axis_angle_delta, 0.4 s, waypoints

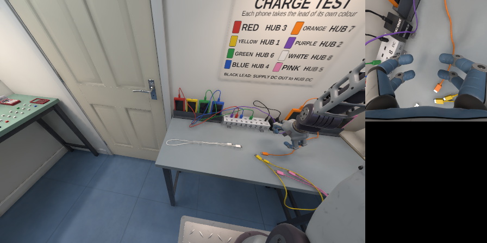R 763 -248 938, 44 -21 -87, -83 -48 -30, 46, tips 18 -31 131, 18 32 130, -18 31 130, -18 -31 130. Base. Head 9 42. Camera 282 203 1415, 73 11 -67, 15 -99 0

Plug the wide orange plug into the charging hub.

position: -4.8 2.5 -3.5; rotation: 0.47 0.58 -0.66 28.3; gripper: 4.6; thumb: 0.0 0.0 0.0; index: 0.0 0.1 0.0; middle: 0.0 0.0 0.0; ring: 0.0 -0.1 0.0
base: 0.0 0.0 0.0
head: -0.1 0.0
